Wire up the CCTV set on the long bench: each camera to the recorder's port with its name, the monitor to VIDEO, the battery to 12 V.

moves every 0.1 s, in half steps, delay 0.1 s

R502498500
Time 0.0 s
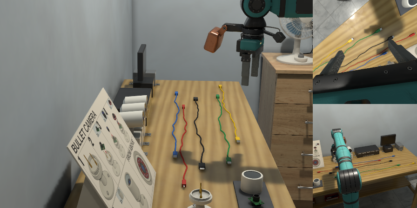C518 R573590589500600500459500409110

B501497500
B505490500
B510480500
B516470500
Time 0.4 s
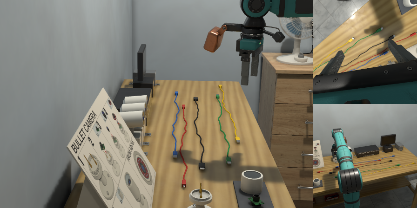C518 R573590591500600500459500409110

B520461500
B524453500
B526447500
B528443500
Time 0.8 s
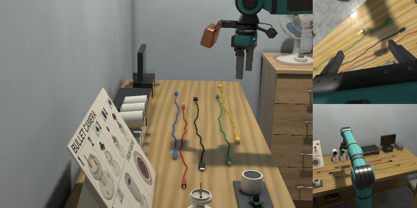C518 R572590612500600500459500409110

B530441500
B530440500
B530441500
B528444500
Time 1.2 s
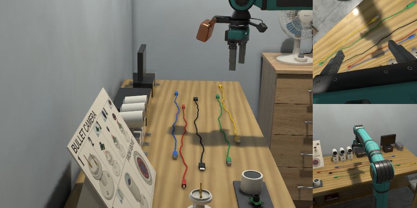C518 R571590640500600500459500409110

B526448500
B523455500
B519463500
B514472500
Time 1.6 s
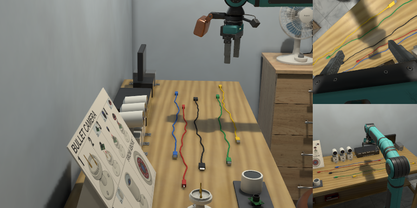C518 R570590664500600500459500409110

B509481500
B505491500
hold
hold
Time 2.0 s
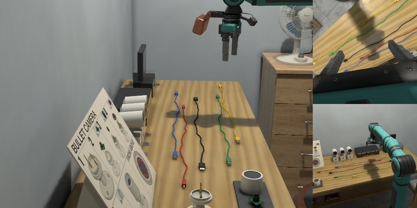C518 R570590672500600500459500409110

hold
hold
R492506488501490504460
R481514474503480507460
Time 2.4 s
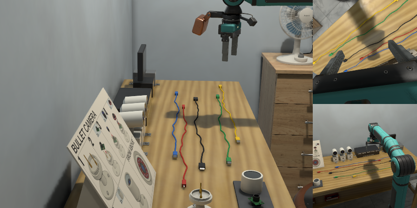C518 R570590671500600500459500409108

R468522459504468511460
R461526451503462513460
R458528447503458515466
R458528445503458517500
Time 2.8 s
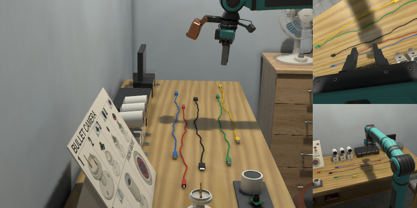C518 R563595663493600502479500402027

R458528445501458516500
R458528447499460516500
R456530444497460516500
R456530444496458518500
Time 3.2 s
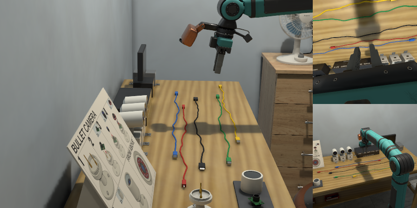C518 R555601653483599499506500400024

R459528443496458518500
R461528443494458517500
R459528443493460515500
R459528443493458515500
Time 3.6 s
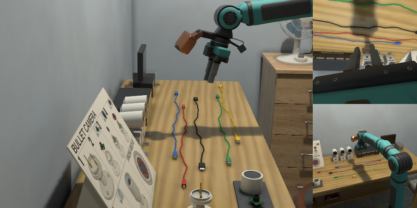C518 R546607642474596491533500406024

R459528443493458515500
R461526443491458514500
R461526441489460514500
R461528441489460512500
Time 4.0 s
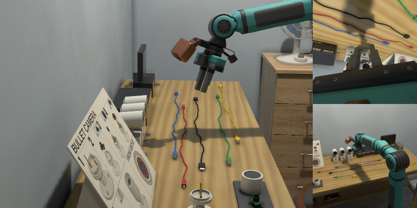C518 R538613631470593479558500418024

R463528441487458512500
R463528441487458512500
R463526441485458511500
R463526441486458509500
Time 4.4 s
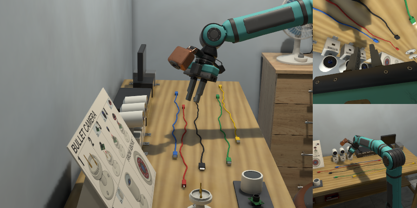C518 R531618620471589464577500437024

R463526441486458507500
R465528442486458507500
R467528440484458507500
R469530443483460505500
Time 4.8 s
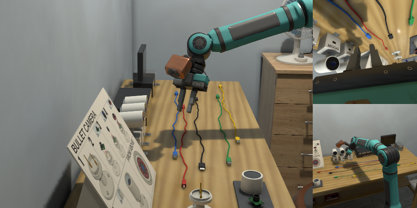C518 R523624608478584450592500460024

R471540443483460503500
R475552444485460503500
R483560452487466503500
R493556466489474502500
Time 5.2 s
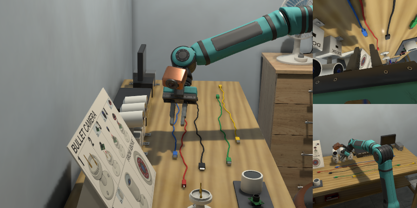C518 R518633597491578438599500486024

R500536482
R503514495496494499500
hold
R502496500
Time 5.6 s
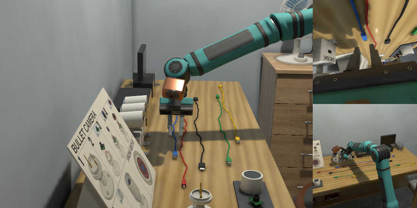C518 R517639594497575434600500495024

hold
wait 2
R504496503
R504494503
hold
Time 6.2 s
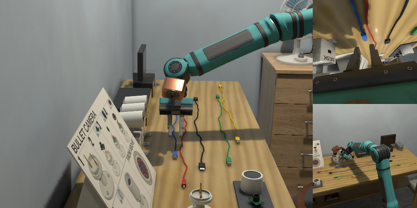C518 R517639594497575434600500495024

hold
hold
R501512486500500500496
R500530471
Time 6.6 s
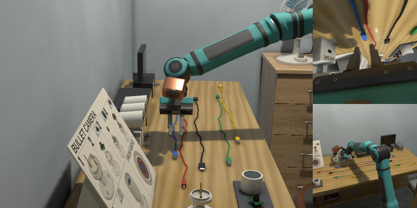C518 R517639594497575434600500495024

R499544463
R500546467
R500540478
R503536486
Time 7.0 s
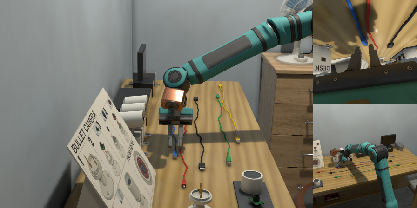C518 R516647588497575434600500495020

R501522494
hold
hold
R502500500502500500480
hold
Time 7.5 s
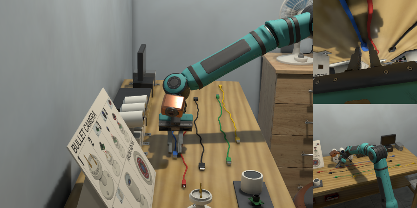C518 R516651586497575434600499495020

hold
hold
R500500500500500502500
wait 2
R504472501502508502500
R508444500502516502500
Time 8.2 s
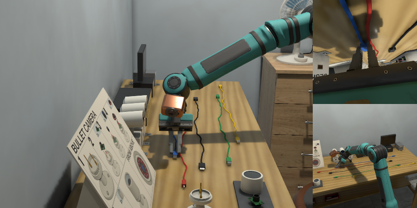C518 R517651586497575434600499495014

R511426498500528502500
R506432499500536502500
R500454498500542500500
R496472499500544500500
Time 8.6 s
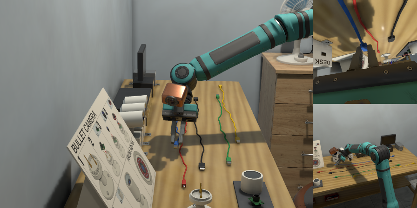C518 R517641586487575436598500479014

R494488499500544502500
R494492499500544502500
R494494499500544502500
R494494501500544500500
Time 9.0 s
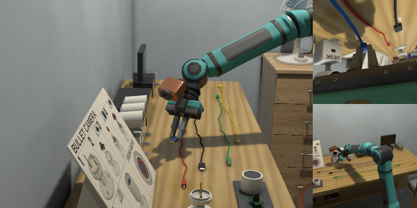C518 R516638586469575442588500453014

R494496501500544500500
R494496501502544500500
R494494501502544502500
R496494501502544502500
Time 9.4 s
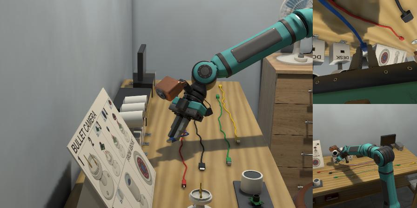C518 R514638586454576453571499429014

R496496501500544502500
R496496501500544500500
R496496501500544500500
R496494501500544500500
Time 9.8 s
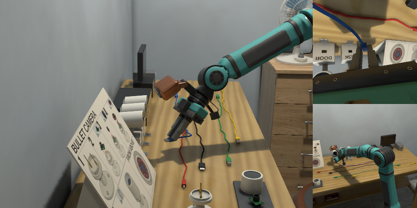C518 R513637586442575468548500412014

R495496503500544502500
R495498505500544502500
R489508506500546500500
R481516504500544500500
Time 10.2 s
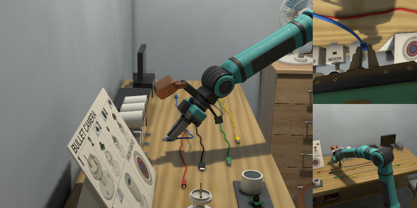C518 R512637586436575485522500402014

R471528504502536500500
R468532506502526500500
R476524505500516500500
hold
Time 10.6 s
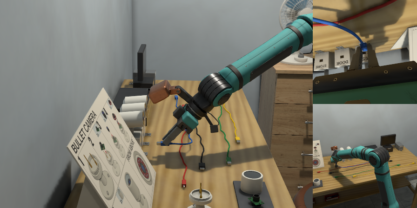C518 R507642587434575502498500400014

hold
R504496501
hold
hold
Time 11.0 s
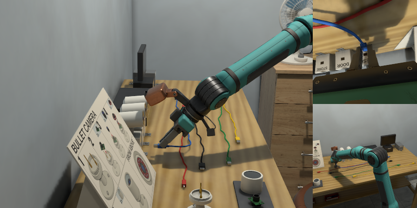C518 R506644587434575503495500400014

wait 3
R484496509
R464496517
R453498519
R456496514
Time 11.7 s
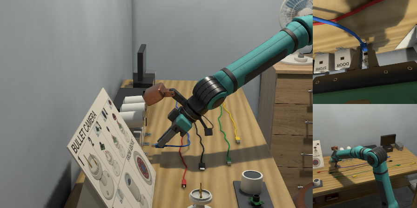C518 R502644588435576503495500400014

R466496507
R473494505
R479496502
R481498502
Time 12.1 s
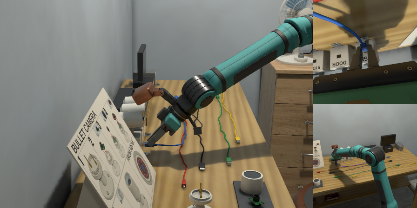C518 R495644590435576503495500400014

R479500502502500502500
R479500502
R484500501
hold
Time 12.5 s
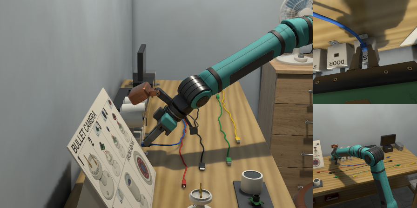C518 R492644590435576504495500400014

hold
R498498500
R504496501500500502511
hold
R504496501
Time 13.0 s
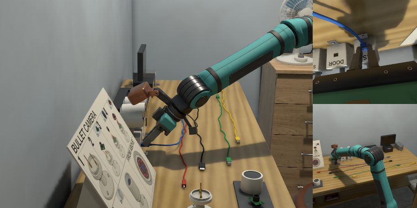C518 R492644590435576504495500400020

hold
hold
hold
hold
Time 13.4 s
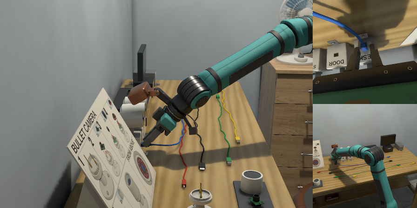C518 R492644590434575504495500400025

R522474504500504500500
R540454514500512500500
R554438544500522502500
R556446577500530500500
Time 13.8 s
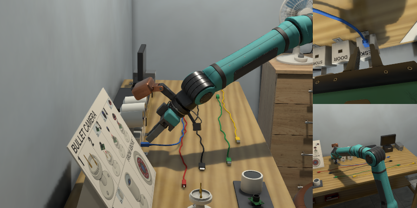C518 R496639592435575507490500400025

R544462605500536500500
R533480619500536500500
R523494627500536500500
R520498631500536500500
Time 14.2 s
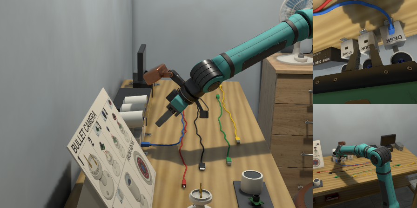C518 R504633611437575520469500405025

R520500631500536498500
R521500629500536498500
R522500631502536500500
R522502631502536500500
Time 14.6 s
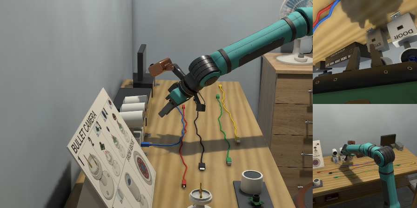C518 R507633635444576534448499415025

R522500631502536500500
R521500629500536498500
R521500629500536498500
R521500629500536500500
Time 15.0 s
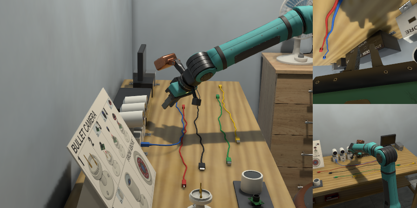C518 R511634659453576546430499429025

R523500629502536500500
R523500629502536500500
R523502629502534498500
R523502629500534498500
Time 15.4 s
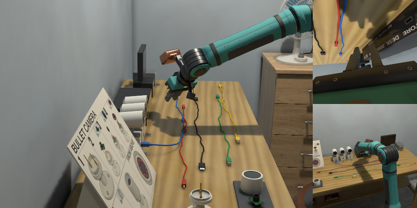C518 R515634683464576555416499447025

R523500627500536500500
R523500627500536500500
R523500627502536500500
R523502627502536500500
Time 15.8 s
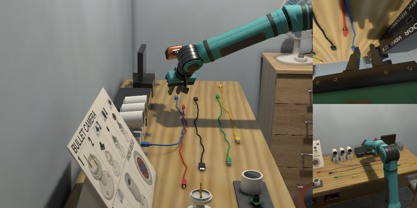C518 R519635706478576561406499467025

R523504627502536500500
R522510621500536498500
R518516602500532498500
R513522576500526500500
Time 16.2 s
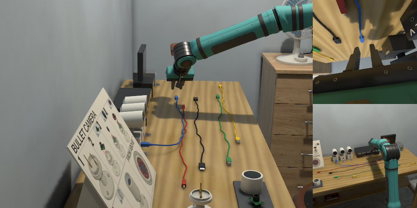C518 R523636729493576565401500489025

R508516542502516500500
hold
R502500502
hold
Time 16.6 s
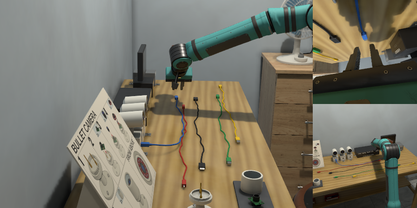C518 R524639736499576566400500499025

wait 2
R501512515
R499530526
R499544535498500500500
R500546531
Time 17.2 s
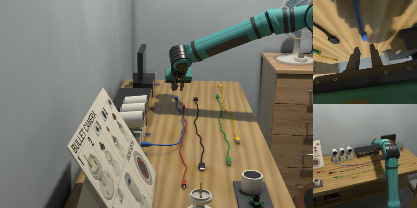C518 R524642739499575566400500499025

R500542522
R502536513
R501522506
hold
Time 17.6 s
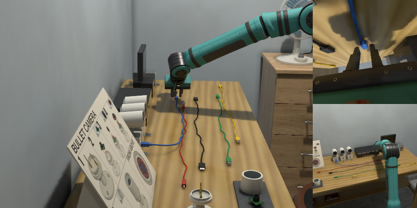C518 R523650743499576565400500499025

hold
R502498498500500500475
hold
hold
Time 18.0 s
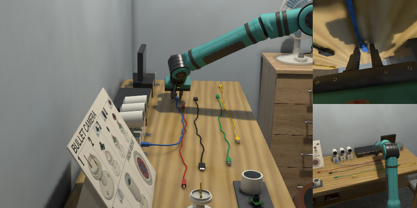C518 R523652743499576565400500499025

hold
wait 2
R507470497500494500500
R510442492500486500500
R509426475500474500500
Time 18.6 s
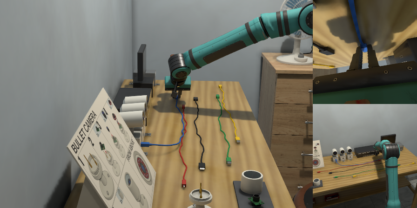C518 R524649743498576565400500496014

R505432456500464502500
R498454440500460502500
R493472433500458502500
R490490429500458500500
